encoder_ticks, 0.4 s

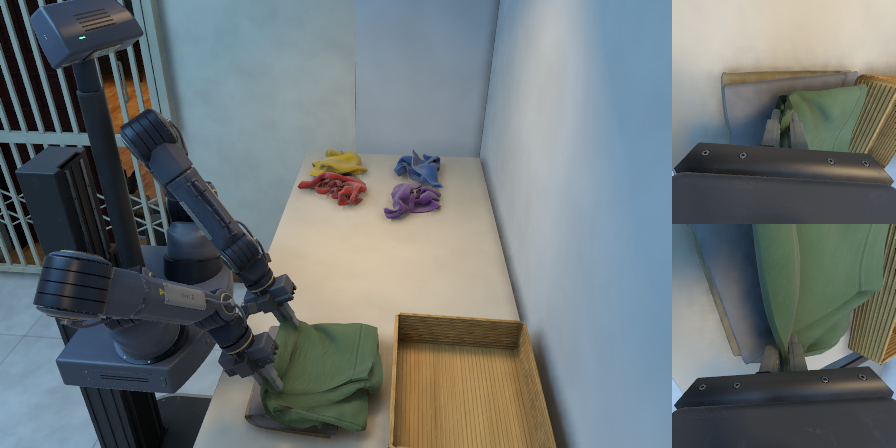R joints 63 30 62 145 -113 41 -2, 360 -241 75, 47 0 -88, 88 0 47, 10. L joints -87 57 -44 122 7 12 137, 361 -47 76, 47 0 -88, 88 0 47, 9. Torso joints 484. Base. Camera 597 -1047 973, -11 85 -52, 99 12 -1
2763,2390,2752,3695,766,2511,2030,10,1060,2699,1553,3433,2129,2180,3610,9,484,0,0,2048

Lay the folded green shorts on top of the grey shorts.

2779,2420,2741,3732,692,2540,2080,7,1034,2722,1564,3459,2149,2150,3629,5,484,0,0,2048
